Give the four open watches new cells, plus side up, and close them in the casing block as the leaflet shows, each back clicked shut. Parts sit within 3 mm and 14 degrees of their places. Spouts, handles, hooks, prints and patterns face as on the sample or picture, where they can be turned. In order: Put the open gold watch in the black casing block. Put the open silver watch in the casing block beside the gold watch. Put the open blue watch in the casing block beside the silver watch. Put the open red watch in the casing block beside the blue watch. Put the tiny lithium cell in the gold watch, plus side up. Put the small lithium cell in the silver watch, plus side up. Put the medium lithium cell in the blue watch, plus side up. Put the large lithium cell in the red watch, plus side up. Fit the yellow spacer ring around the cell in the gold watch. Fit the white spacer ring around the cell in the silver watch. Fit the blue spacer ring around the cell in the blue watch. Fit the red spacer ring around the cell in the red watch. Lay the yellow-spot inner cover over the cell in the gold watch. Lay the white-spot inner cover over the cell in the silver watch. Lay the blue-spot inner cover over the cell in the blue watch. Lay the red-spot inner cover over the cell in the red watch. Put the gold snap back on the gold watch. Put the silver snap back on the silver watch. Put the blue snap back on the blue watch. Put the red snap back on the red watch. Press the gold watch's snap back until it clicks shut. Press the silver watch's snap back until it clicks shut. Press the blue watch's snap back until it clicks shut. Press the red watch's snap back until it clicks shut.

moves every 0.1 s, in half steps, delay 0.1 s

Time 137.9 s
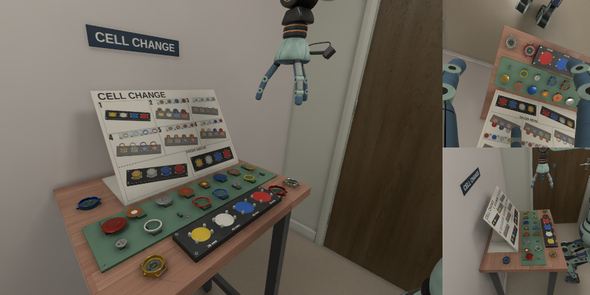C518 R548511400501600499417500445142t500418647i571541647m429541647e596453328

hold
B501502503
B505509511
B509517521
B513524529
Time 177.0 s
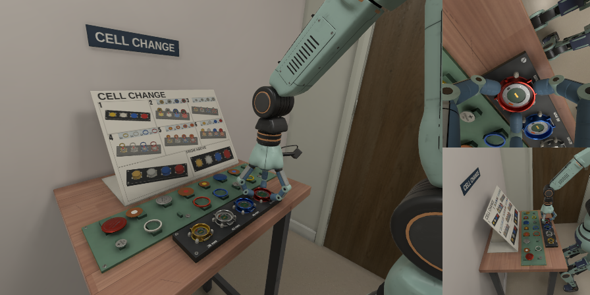C518 R532575374500600500474500403050t500468635i529516634m471517634e569453322

R500486500t500497500
Rt500503498i502501502m499501502
Rt500503498i501501501m499501501
hold
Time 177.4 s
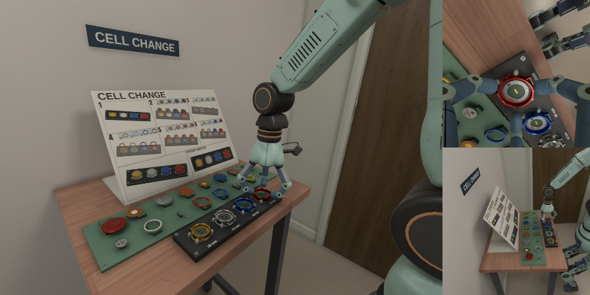C518 R532573374500600500474500404053t500466635i530517635m470517635e570452321

hold
R500496500500504500500t500511498i489494497m510494497
R497490498500508500500m511494497
R477474491500520500500
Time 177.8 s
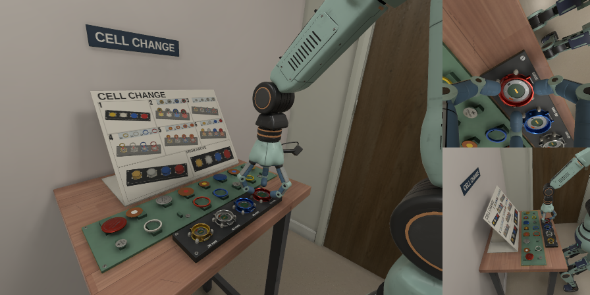C518 R532572374500600500472500404042t500472634i525515634m474515634e570452321

R454462480500534500500i495497499m505497499
R426470468500546500500t500507500i495497500m504497500
R403486459499552502500t500506500m504497500
R390494454499558502500t500504500i496498500m504497500
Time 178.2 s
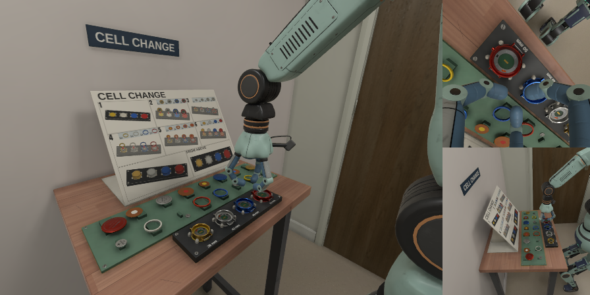C518 R519566369500600501447501415024t500481633i517510633m482510633e572452320

R387496452497560501500t500499499i498499499m502499499
R389498453497558501500t500502498i495497497m505498497
R393504453499556502500t500500499i498499499m502499499
R413524463498552503500t500503499i496498498m504498498
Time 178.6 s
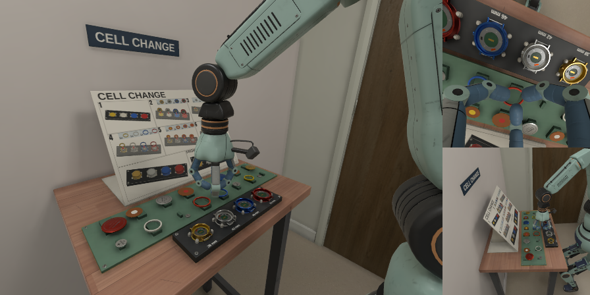C518 R495565359501600500416501446016t500483632i513508631m486508631e562455326

R437542472498544503500t500504498i494497497m506497497
R464544486499532502500t500500501i500500501m500500501
R482538494499522502500i503502503m497502503
R496524500
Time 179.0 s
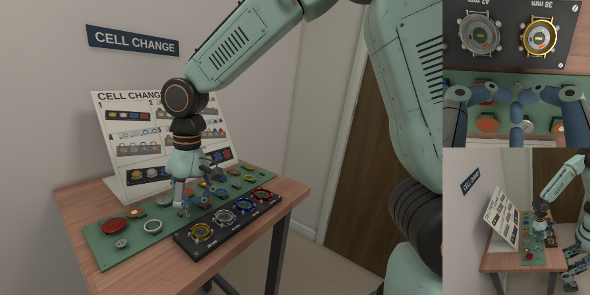C518 R484573354501600500404501472010t500485631i510506630m489506630e551459329

hold
hold
R500500500500502500500i501500500
hold
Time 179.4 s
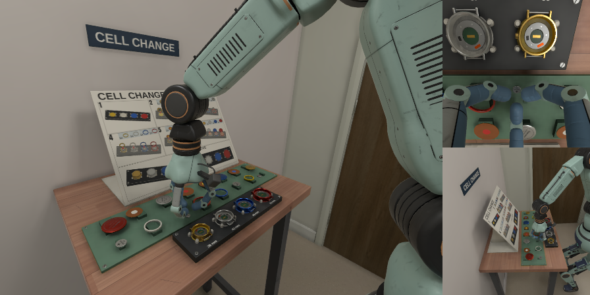C518 R483575353500600500403500475016t500484632i513508633m486508633e549460330

R500500500500500500500
R500500500
R500510500
R499520497
R498520499
